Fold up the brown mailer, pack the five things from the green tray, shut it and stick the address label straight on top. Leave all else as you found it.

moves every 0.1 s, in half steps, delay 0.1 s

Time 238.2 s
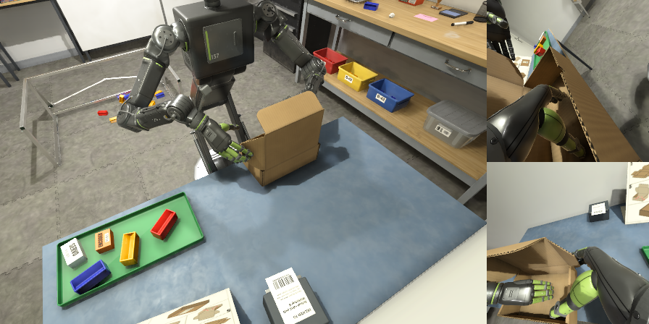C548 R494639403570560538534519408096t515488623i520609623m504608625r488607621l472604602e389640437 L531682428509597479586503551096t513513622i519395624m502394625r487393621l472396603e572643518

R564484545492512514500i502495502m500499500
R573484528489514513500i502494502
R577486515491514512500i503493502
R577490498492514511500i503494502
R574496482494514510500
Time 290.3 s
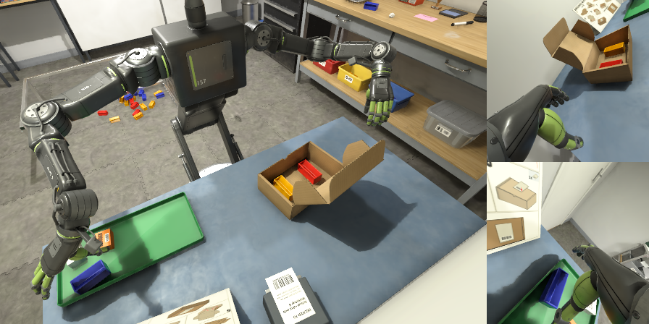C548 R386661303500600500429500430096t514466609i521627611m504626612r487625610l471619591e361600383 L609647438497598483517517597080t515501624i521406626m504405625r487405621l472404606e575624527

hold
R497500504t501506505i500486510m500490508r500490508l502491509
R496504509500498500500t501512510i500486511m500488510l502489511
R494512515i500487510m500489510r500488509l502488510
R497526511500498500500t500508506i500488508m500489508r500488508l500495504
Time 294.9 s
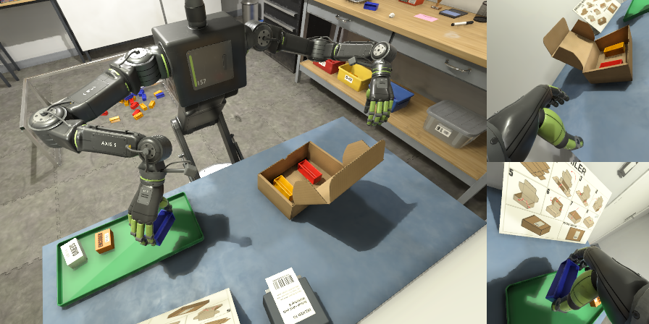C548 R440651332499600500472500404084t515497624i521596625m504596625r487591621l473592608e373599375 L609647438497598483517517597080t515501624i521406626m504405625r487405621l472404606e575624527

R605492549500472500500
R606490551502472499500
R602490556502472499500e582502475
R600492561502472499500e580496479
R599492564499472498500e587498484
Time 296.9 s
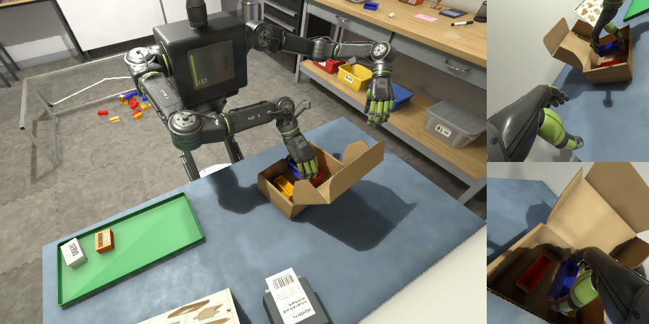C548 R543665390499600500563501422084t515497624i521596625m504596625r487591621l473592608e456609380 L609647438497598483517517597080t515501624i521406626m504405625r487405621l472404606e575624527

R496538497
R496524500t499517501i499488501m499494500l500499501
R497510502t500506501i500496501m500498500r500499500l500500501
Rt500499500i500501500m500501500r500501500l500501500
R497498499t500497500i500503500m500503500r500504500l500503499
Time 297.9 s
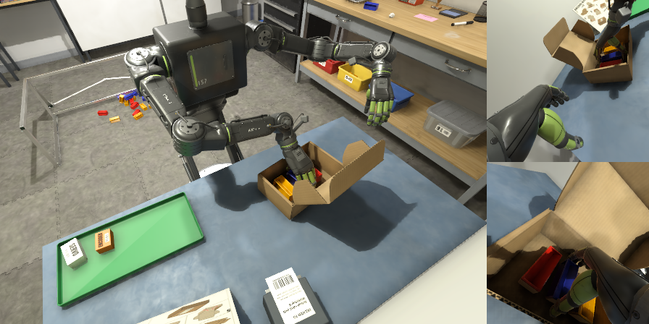C548 R543675389500600500563500422096t515489623i521603625m504604625r487605622l473599605e456615381 L609647438497598483517517597080t515501624i521406626m504405625r487405621l472404606e575624527

hold
hold
hold
R496498500
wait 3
R497476499
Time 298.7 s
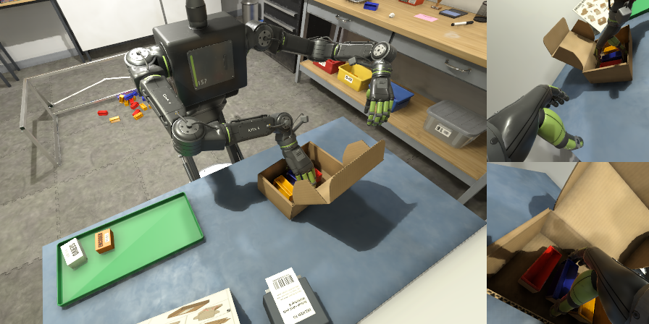C548 R543675389500600500563500422096t515490624i521604624m504605625r487606621l473600605e456615381 L609647438497598483517517597080t515501624i521406626m504405625r487405621l472404606e575624527

R496450500
R490414503
R480394502498504501500t500508501i500498501m500494500r500494500l499494503e493444483
R454404482498512501500t500514501i500492501m500488500r500487500l500489505e471446473
R425430459500520500500t500513500i500488501m500488500r500488500l500495502e446462464
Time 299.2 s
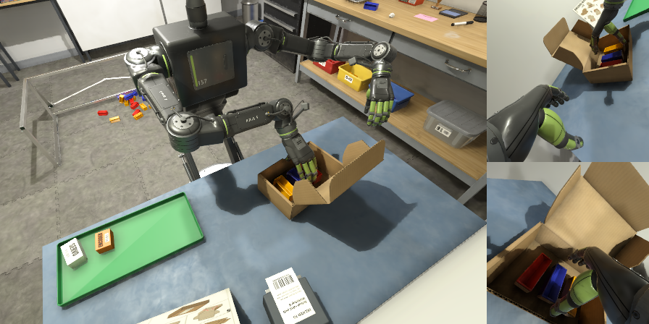C548 R541659389500600500562500422096t515492624i521604624m504603625r487604621l473598605e455607378 L609647438497598483517517597080t515501624i521406626m504405625r487405621l472404606e575624527

R403460441500526500500t500509500i500487500m500488500r500489500l500496502e429480462
R395480435501528502500i500496500m500495500r500495500e422490466
R391488432501530502500i500495500m500496500r500496500e417496470
R392492434501530502500t500505500i500498500m499500500e410500474
R390496438500530500500t500512499i500495500m500498499e410500482
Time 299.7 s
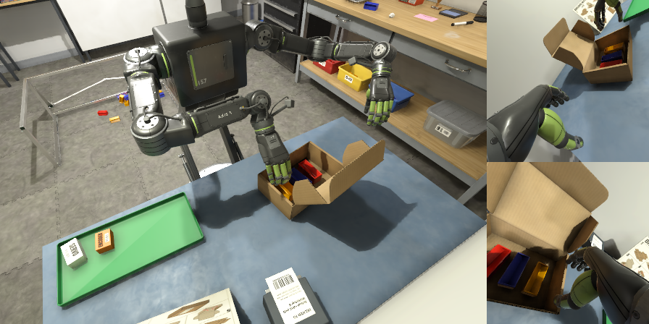C548 R517649375500600500543500410068t515506625i521590625m504588625r487589621l473588609e435601368 L609647438497598483517517597080t515501624i521406626m504405625r487405621l472404606e575624527

R387498441500530500500t500502500i500498500m500498500e408496487
R387500441501530502500t500495500i500499500m500499500e407496492
R387500441501530502500e410498499
R391500439500530500500e412498506
R392504437498530501500e410500511
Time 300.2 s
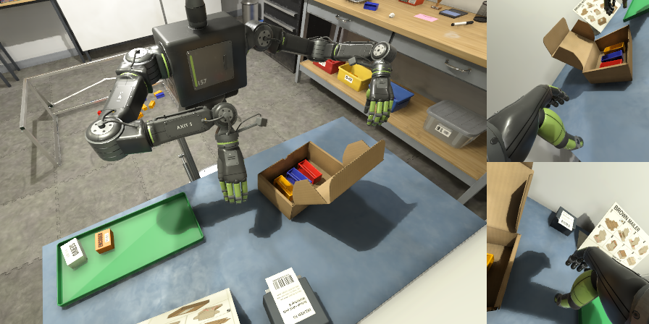C548 R488648358500600500516500401063t515508625i521586625m504586625r487588621l473588610e409601365 L609647438497598483517518597080t515501624i521406626m504405625r487405621l472404606e575624527

R392504437499530503500e415496515
R390506438501530502500e418496521
R388506446500530500500e416496526
R384504452498528501500
R381504459498528501500
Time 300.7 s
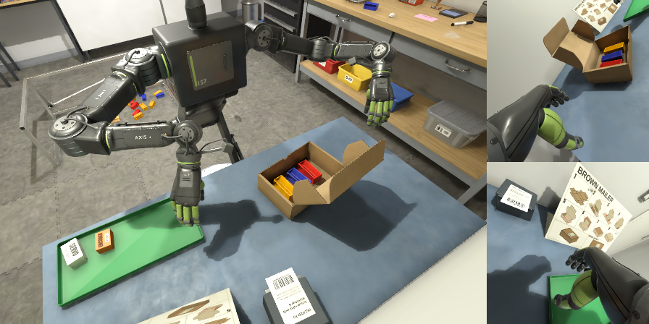C548 R459650341500600500488500401064t515507625i521586625m504586625r487588621l473588610e385600370 L609647438497598483517517597080t515501624i521406626m504405625r487405621l472404606e575624527

R379504464500528500500
R379506471500526500500
R377504477501526502500
R376504487501526502500
R375504494498526501500
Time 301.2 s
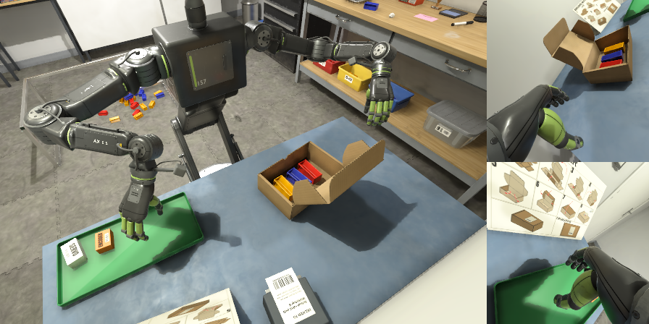C548 R427652332500600500463500407064t515507625i521586625m504586625r487588621l473588610e364599381 L609647438497598483517517597080t515501624i521406626m504405625r487405621l472404606e575624527

R374504495498524501500
R376504491500524500500
R377502484500526500500
R379502476500526500500
R381502467498528501500
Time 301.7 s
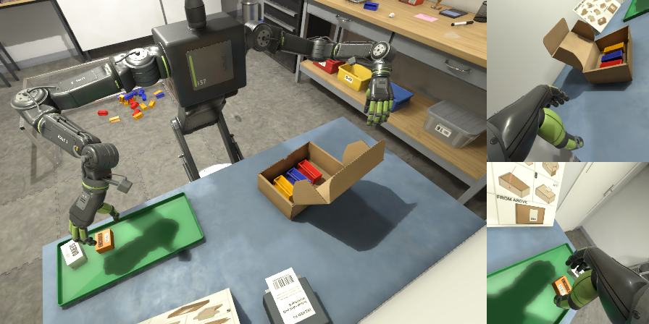C548 R393653329500600500442500418064t515507625i521586625m504586625r487588621l473588610e348596397 L609647438497598483517517597080t515501624i521406626m504405625r487405621l472404606e575624527

R387508465498528501500
R406536470501522502500
R431558479501516502500
R464544488498508501500
R489516497
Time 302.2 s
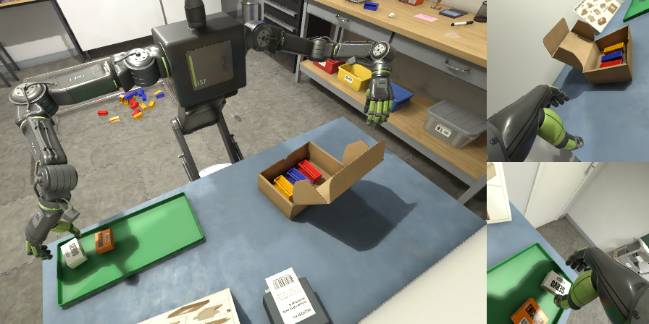C548 R366661320500600501426501433064t515507625i521586625m504586625r487588621l473588610e346596401 L609647438497598483517517597080t515501624i521406626m504405625r487405621l472404606e575624527

hold
hold
hold
hold
R503500501
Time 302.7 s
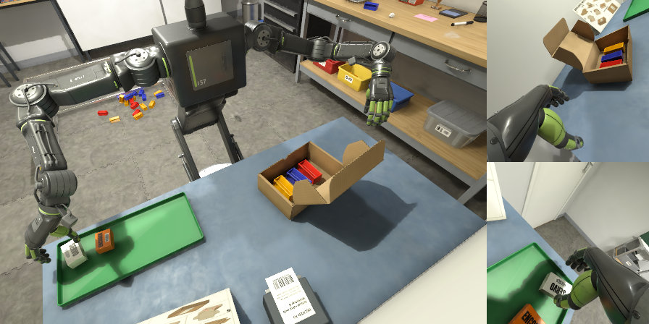C548 R365663320500600500426500433064t515507625i521586625m504586625r487588621l473588610e346596401 L609647438497598483517517597080t515501624i521406626m504405625r487405621l472404606e575624527

hold
hold
R501498502
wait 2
R501514511500498500500t500502500i500499500m500499500r500496500l500497500
R503530519500496500500t500509500i500495500m500497500l500497500
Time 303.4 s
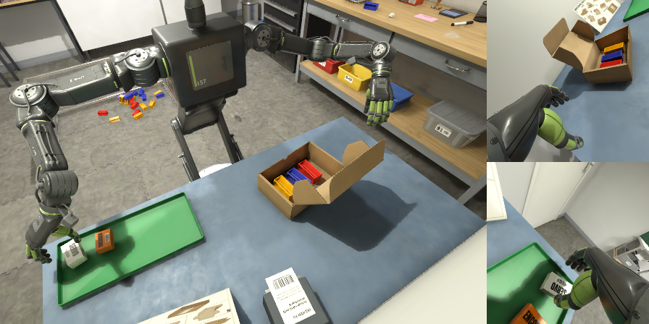C548 R366663320500600500426500433064t515507625i521586625m504586625r487587621l473588610e346596401 L609647438497598483517517597080t515501624i521406626m504405625r487405621l472404606e575624527

R502540515t500503500i500498500m500499500l499499499
R499542507t500510499i500494500m500496500l499502498
R499538503t500499500i500499500m500498500l499502499
R501530502l499503499
R501516502i500502500l499501499
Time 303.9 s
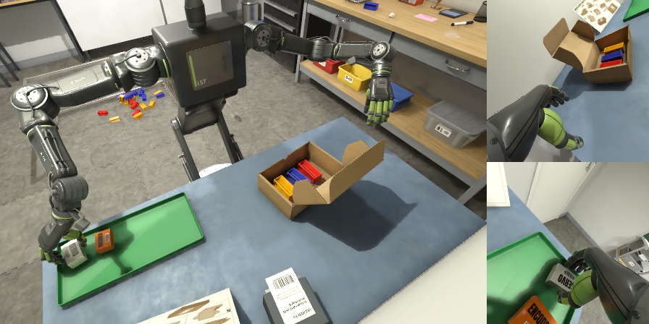C548 R366674322500600500427500432053t515514624i521581625m504583625r487584621l473584610e346597400 L609647438497598483517517597080t515501624i521406626m504405625r487405621l472404606e575624527

hold
hold
Rt500506500i500494500m500494500r500494500l500495500
R498498501t500502500i500499500m500499500
Rt500509499i500496500m500498500r500494500l500495500
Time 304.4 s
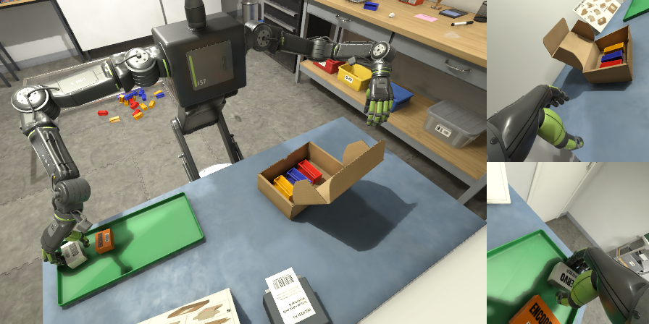C548 R366675323500600500427500432050t515514625i521580626m504580625r487580621l472582609e347597399 L609647438497598483517517597080t515501624i521406626m504405625r487405621l472404606e575624527

Rt500504500i500495500m500495500r500495500l500495500
Rt500504500m500495500r500495500l500495500
Rt500499500i500498500m500495500r500495500l500495500
Rt500499500i500501500m500495500r501500500
Rt500508499i500495500m500499500r500499500l500498500
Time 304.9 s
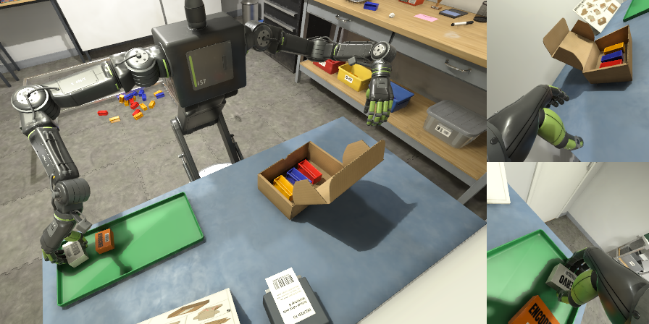C548 R366675322500600500427500432043t515517624i521576626m504575625r487574622l472574609e346597399 L609647438497598483517517597080t515501624i521406626m504405625r487405621l472404606e575624527

Rt501518497i499491499m500498499r500498500
Rt501524495i499488498m500497499l500499500
Rt501521495m500495498r500497499
Rt501522495i500486497m500493498r501496499l500497500
hold
Rt500522495
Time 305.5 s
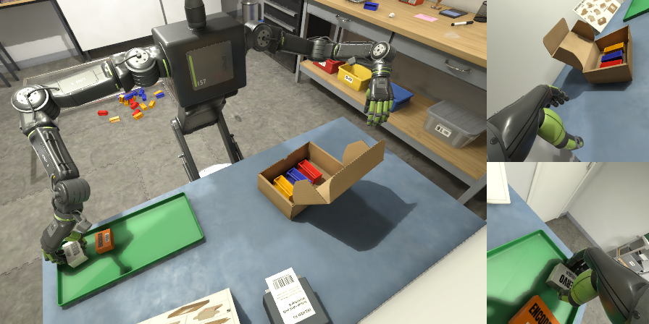C548 R366675322500600500427500432040t516520624i521575626m504574625r488573622l472571609e346597399 L609647438497598483517517597080t515501624i521406626m504405625r487405621l472404606e575624527

hold
R501494502
R500480500
R500460500
R501426502
R509400504500496500500
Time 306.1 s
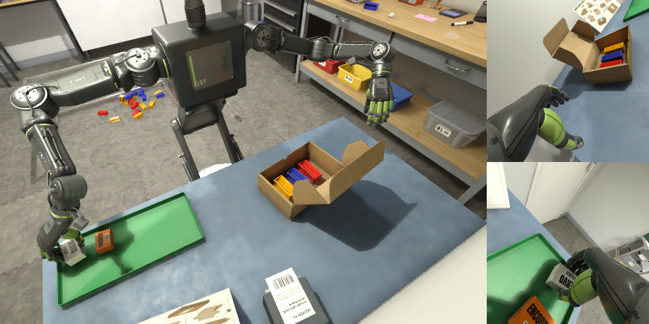C548 R366670323500600500427500432040t516520624i521574626m504574625r488573622l472570609e346597401 L609647438497598483517517597080t515501624i521406626m504405625r487405621l472404606e575624527

R541410512500490500500
R575438520500482500500
R600470524502476499500
R610490526502474499500
R614500524500472500500
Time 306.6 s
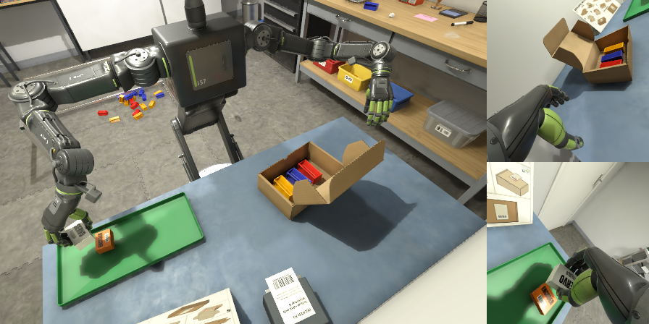C548 R383653327500600500437500422040t516520624i521574626m504574625r488573622l472570609e345595402 L609647438497598483517517597080t515501624i521406626m504405625r487405621l472404606e575624527

R612498520500474500500
R613496515500476500500
R615496509502476499500
R615494505502476499500e555516442
R613494506500476500500e562512443
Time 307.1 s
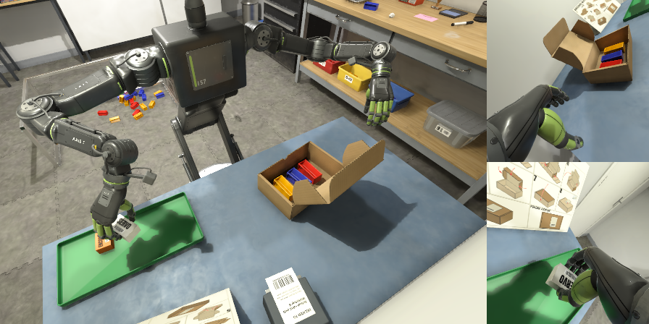C548 R414653331500600500457500409040t516520624i521574626m504574625r488573622l472570609e355600390 L609647438497598483517517597080t515501624i521406626m504405625r487405621l472404606e575624527

R613492510499474498500e567512447
R613494518501474497500e567514451
R610492526501474497500e567510456
R607492532500472500500
R607490537500472500500
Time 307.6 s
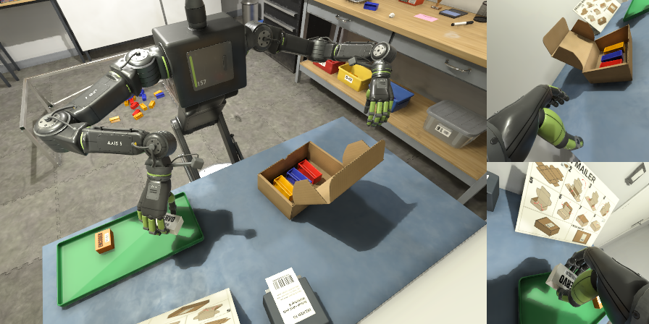C548 R445651336500600500480500402040t516520624i521574626m504574625r488573622l472570609e372603376 L609647438497598483517517597080t515501624i521406626m504405625r487405621l472404606e575624527

R606492542500472500500
R602490548499470498500
R599490555499470498500e574504477
R597492559501472497500t499522495m501494499r500497500e581500480
R595492559502470499500e583498484
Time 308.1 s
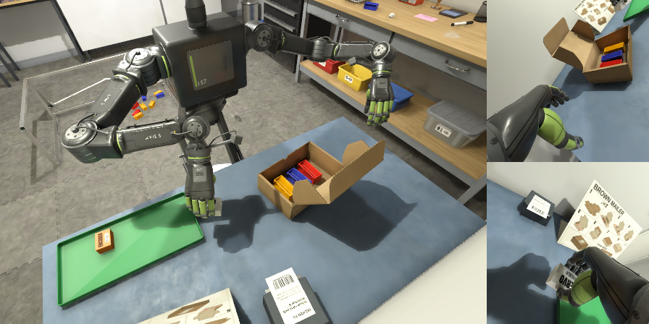C548 R473649348500600500508500400040t516520624i521574626m504574625r488573622l472570609e393606368 L609647438497598483517517597080t515501624i521406626m504405625r487405621l472404606e575624527

R595494559500470500500
R597494559499470498500
R598496558501470497500
R597498556502470499500e590502505
R597500556500472500500e590500510
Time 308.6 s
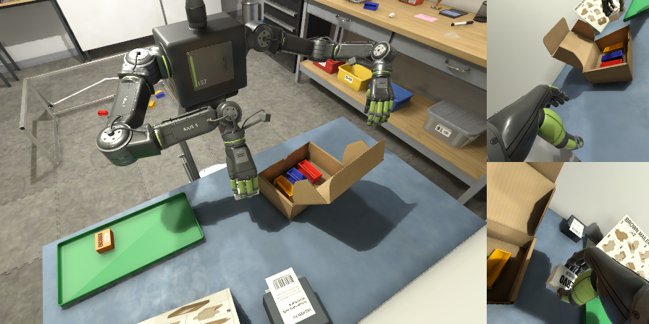C548 R500649364500600500535500406040t515520624i521574626m504574625r488574622l472570609e415607365 L609647438497598483517517597080t515501624i521406626m504405625r487405621l472404606e575624527

R597502556499472498500e587496513
R597508559501470497500
R593514556501470497500
R581536542499476498500
R563558522499484498500
